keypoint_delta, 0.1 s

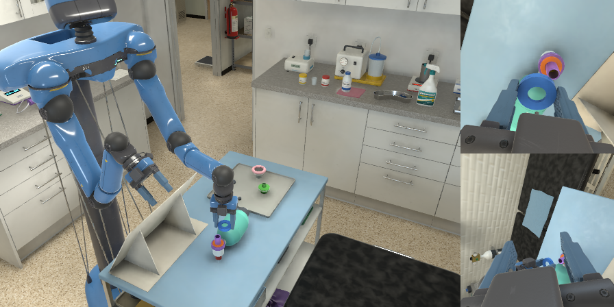R -244 815 1074, 64 64 -42, -74 67 -11, 64. L -43 1051 1197, 0 100 0, -98 0 17, 52. Base. Camera 1222, -1 52 85, 100 2 0

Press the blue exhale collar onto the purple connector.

R500500500 L473507476514499499488499497 B500500500
